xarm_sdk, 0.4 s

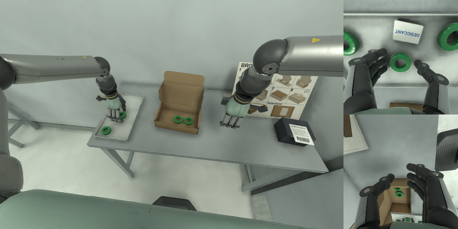R 503 -194 156, 14 -2 -99, -98 12 -14, 27, tips 0 -23 145, 23 22 146, 0 21 146, -23 21 147. L 572 358 22, 0 1 -100, 100 -9 0, 62, tips 0 40 145, 23 -39 146, 0 -39 147, -23 -39 147. Base. Camera 131 9 619, 62 7 -78, 12 -99 0
right.set_servo_cartesian([503.3, -194.1, 156.3, -171.7, 0.1, -97.1])
right.set_gripper_position(180)
right.move_thumb(0.0, -23.0, 144.6)
right.move_index(23.0, 21.5, 146.4)
right.move_middle(0.0, 21.4, 146.1)
right.move_ring(-23.0, 21.4, 146.7)
left.set_servo_cartesian([572.0, 358.4, 21.6, -179.8, -0.4, 84.6])
left.set_gripper_position(417)
left.move_thumb(0.0, 40.4, 145.2)
left.move_index(23.0, -38.6, 146.5)
left.move_middle(0.0, -39.2, 146.5)
left.move_ring(-23.0, -39.2, 146.5)
base.move(0.0, 0.0, 0.0)

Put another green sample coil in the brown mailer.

right.set_servo_cartesian([503.7, -193.9, 156.2, -171.8, 0.2, -97.1])
right.set_gripper_position(184)
right.move_thumb(0.0, -23.5, 144.7)
right.move_index(23.0, 21.9, 146.5)
right.move_middle(0.0, 21.7, 146.2)
right.move_ring(-23.0, 21.9, 146.4)
left.set_servo_cartesian([571.9, 358.4, 20.7, -179.8, -0.4, 84.7])
left.set_gripper_position(300)
left.move_thumb(0.0, 30.2, 145.3)
left.move_index(23.0, -28.4, 146.5)
left.move_middle(0.0, -29.0, 146.5)
left.move_ring(-23.0, -29.2, 146.5)
base.move(0.0, -0.1, 0.0)
